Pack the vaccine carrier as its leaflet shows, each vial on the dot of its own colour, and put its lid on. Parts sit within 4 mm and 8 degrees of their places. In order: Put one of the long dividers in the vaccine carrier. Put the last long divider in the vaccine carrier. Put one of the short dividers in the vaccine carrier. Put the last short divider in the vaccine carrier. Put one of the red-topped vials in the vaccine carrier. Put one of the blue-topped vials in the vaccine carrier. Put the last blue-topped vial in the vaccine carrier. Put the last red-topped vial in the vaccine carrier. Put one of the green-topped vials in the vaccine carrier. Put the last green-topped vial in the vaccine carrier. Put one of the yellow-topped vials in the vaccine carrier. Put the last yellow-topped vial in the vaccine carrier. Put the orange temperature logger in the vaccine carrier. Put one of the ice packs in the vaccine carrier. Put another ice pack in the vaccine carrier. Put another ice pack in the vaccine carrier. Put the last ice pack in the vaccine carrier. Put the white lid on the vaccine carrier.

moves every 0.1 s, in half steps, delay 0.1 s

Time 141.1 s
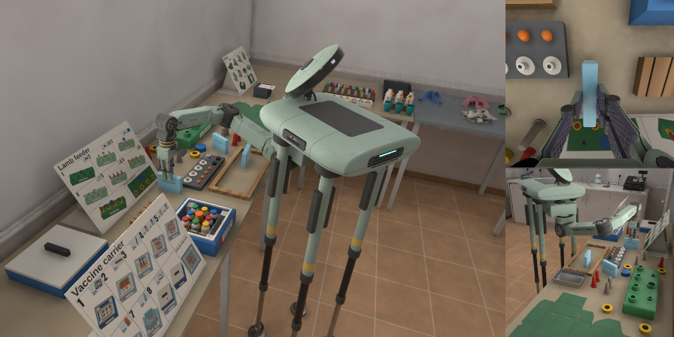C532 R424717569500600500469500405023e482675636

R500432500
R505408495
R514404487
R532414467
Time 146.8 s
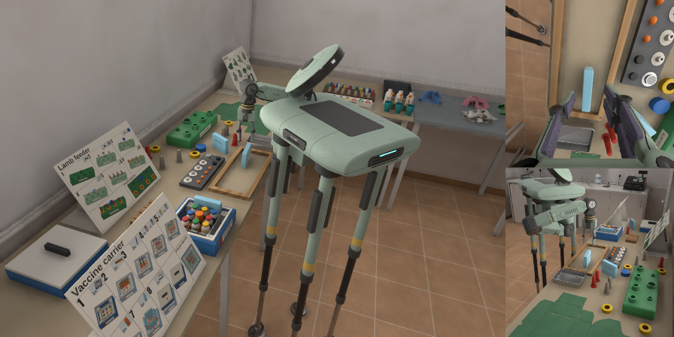C532 R505700635500600499401500516048e589667658

hold
hold
hold
R502526500500502500500
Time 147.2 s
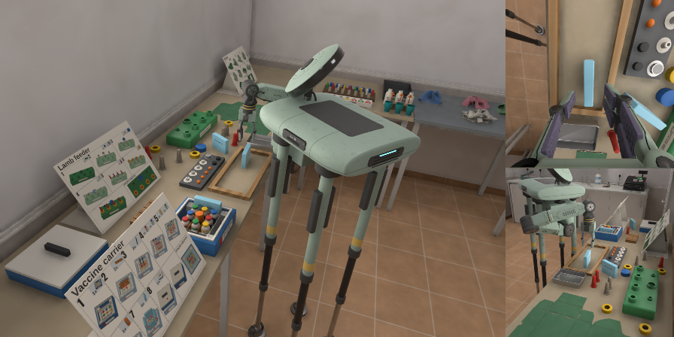C532 R506701638500600500402500519048e590666657

R502552500
R502564500
R502558500
R502546500
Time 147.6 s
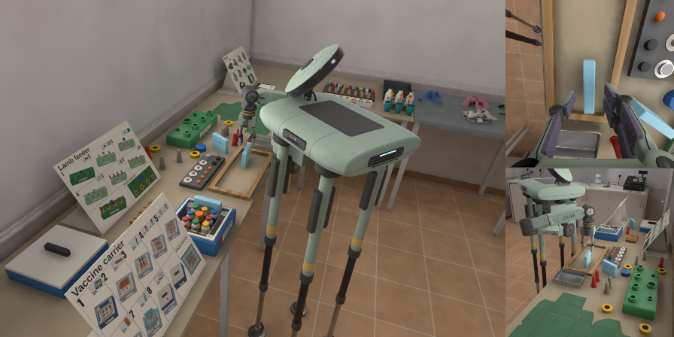C532 R506712638500600500402500520048e592672658

R500532500500500500468
R500516500
hold
hold
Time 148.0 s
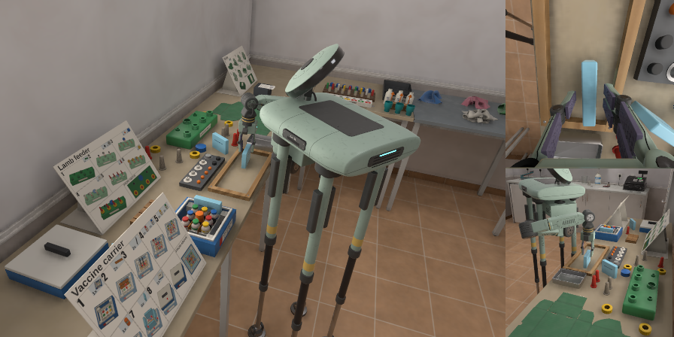C532 R507717638500600500402500520036e592674659

hold
hold
hold
hold
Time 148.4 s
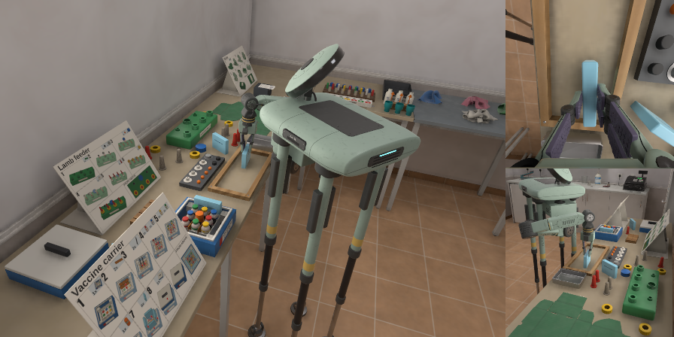C532 R507717638500600500402500520023e593674659

R500494500
R500466500500500500490
R500432500
R497410496
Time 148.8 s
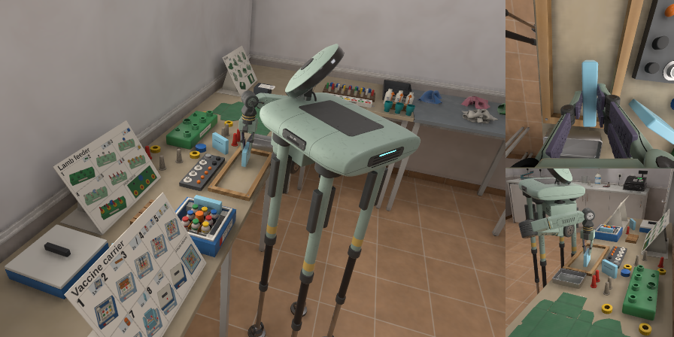C532 R507711638500600500402500520023e592671658

R496402491e485446487
R489410467
R480424443500502500500
R471446416
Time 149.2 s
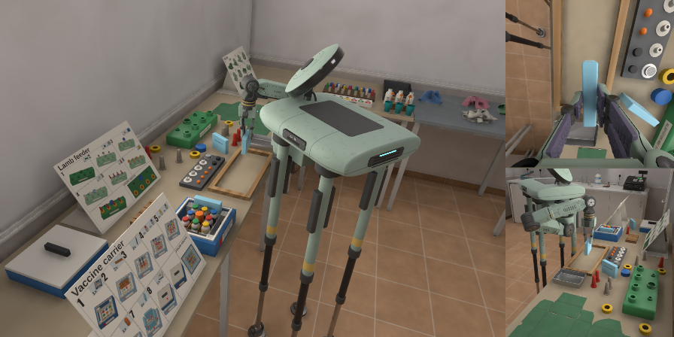C532 R504692631500600500402500520023e587659655

R463468399500502500500
R459484388500502500500e413464514
R460494386498504500500e379496535
R460500386e364500532
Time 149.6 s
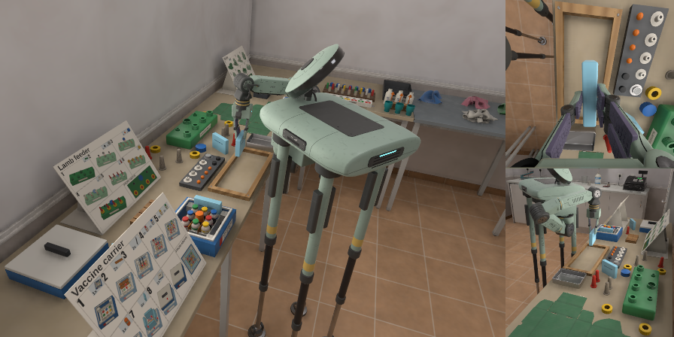C532 R497687609500600501402500522023e569650657

R457502382498502500500e349498519
R457500380498504500500e333502503
R457500380e322510489
R461500381498502500500e321516471
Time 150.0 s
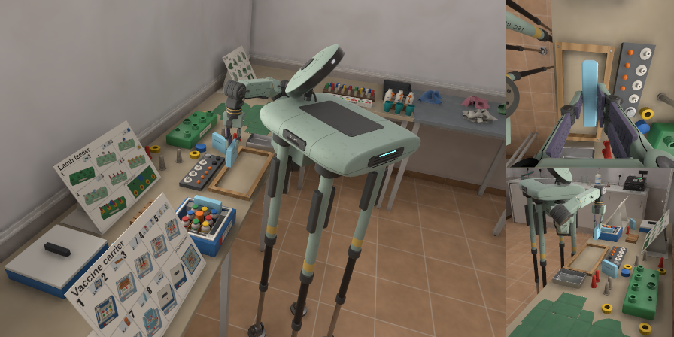C532 R488687585500600501403500524023e536650657

R467502378498502500500e333510451
R474502381498504500500e348510433
R479500378e356510417
R487500378498502500500e372510406
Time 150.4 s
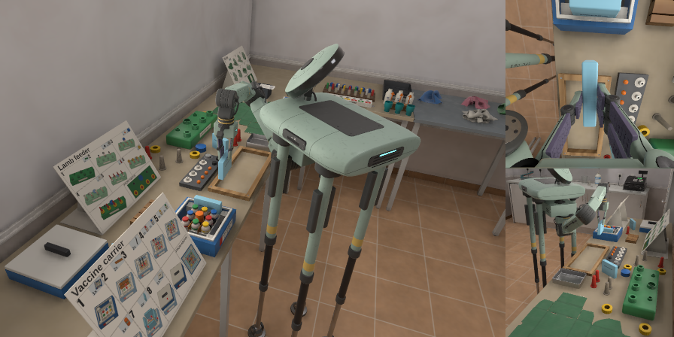C532 R483687559500600500403500526023e503651644

R493500375500504500500e384510393
R497500374e401506386
R499502374498504502500e419504382
R497500376e428510378
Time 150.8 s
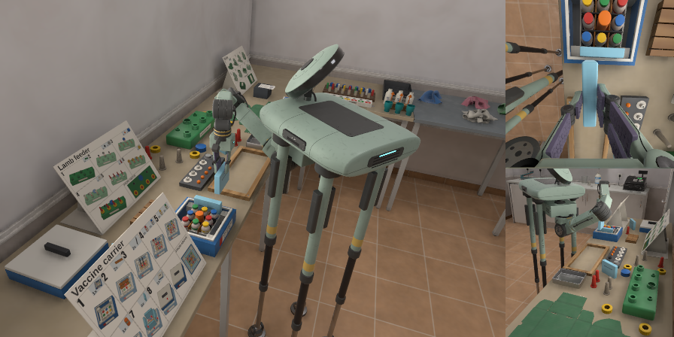C532 R482687534500600501404500528023e482652620

R497500376498502500500e442508377
R497502378498502500500e461500381
R497504386e467512386
R499512414498502502500e474522413
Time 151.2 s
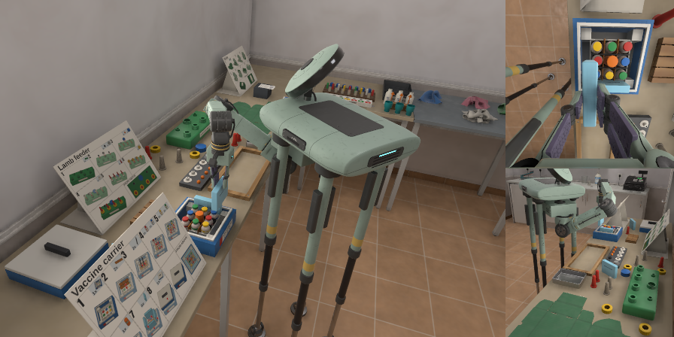C532 R483687508500600501404500529023e473653594

R497522445498502500500
R497518474
hold
hold
